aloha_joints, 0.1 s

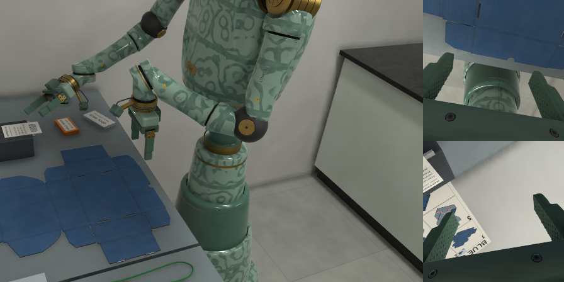R joints 13 26 -27 61 138 -20 101, 533 -260 172, 83 42 -36, -28 88 38, 94. L joints 13 11 -44 105 67 -133 97, 310 73 213, 0 -2 -100, 0 -100 2, 94. Torso joints 547. Base. Camera 731 1132 945, -44 -73 -52, -88 45 12
[0.229, 0.195, -0.772, 1.838, 1.166, -2.313, 1.685, 0.85, 0.230, 0.462, -0.467, 1.060, 2.413, -0.352, 1.764, 0.85, 0.547, 0.000, 0.000, 0.000]

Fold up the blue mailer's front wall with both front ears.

[0.207, 0.227, -0.760, 1.866, 1.166, -2.300, 1.678, 0.83, 0.262, 0.532, -0.609, 1.095, 2.363, -0.671, 1.758, 0.83, 0.547, 0.000, 0.000, 0.000]
